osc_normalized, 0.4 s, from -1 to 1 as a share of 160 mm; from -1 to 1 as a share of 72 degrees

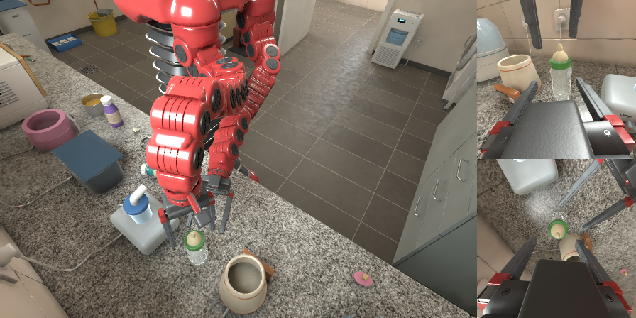R 493 -607 175, 10 -10 -99, 43 90 -5, 80. L 474 -552 97, 44 -87 -21, -89 -46 1, 80. Camera 705 -738 703, -38 53 -76, 79 61 3

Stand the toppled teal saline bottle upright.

[0.006, -0.011, 0.053, -0.050, -0.006, 0.129, -1.00, 0.462, 0.279, 0.061, 0.039, 0.118, 0.078, -0.99]
